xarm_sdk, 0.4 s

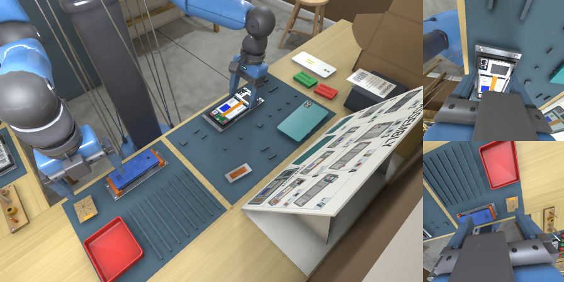R 448 -206 136, 0 0 -100, 0 -100 0, 94. L 350 257 36, 3 -20 -98, 99 13 0, 74. Base. Camera 795 -123 581, -52 30 -80, 55 84 -4
right.set_servo_cartesian([447.8, -206.2, 135.9, 180.0, 0.0, 0.0])
right.set_gripper_position(850)
left.set_servo_cartesian([349.6, 256.8, 35.5, 179.8, 11.7, 97.5])
left.set_gripper_position(667)
base.move(0.0, 0.0, 0.0)

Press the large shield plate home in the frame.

right.set_servo_cartesian([447.8, -206.1, 135.9, 180.0, 0.0, 0.0])
left.set_servo_cartesian([350.0, 260.1, 37.4, 179.9, 9.3, 97.6])
left.set_gripper_position(305)
